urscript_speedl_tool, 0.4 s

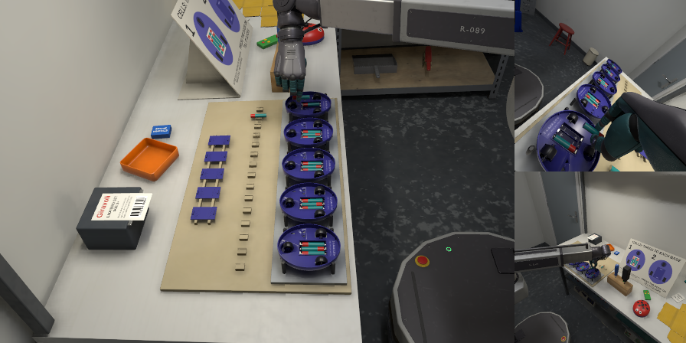R 38 690 989, 0 100 0, -8 0 -100, 0, tips 15 37 122, 17 58 121, 6 33 75, -8 29 68, -17 31 60. Base. Camera 778, -7 69 72, 100 10 0

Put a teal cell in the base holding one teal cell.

speedl(in_tool([0.061, -0.014, 0.018, 0.00, 0.00, 0.00]), a=5)
rq_move(255)
set_thumb([0.000, 0.000, 0.000])
set_index([0.000, 0.000, 0.000])
set_middle([0.000, 0.000, 0.000])
set_ring([0.000, 0.000, 0.000])
set_little([0.000, 0.000, 0.000])
set_base([0.000, 0.000, 0.000])
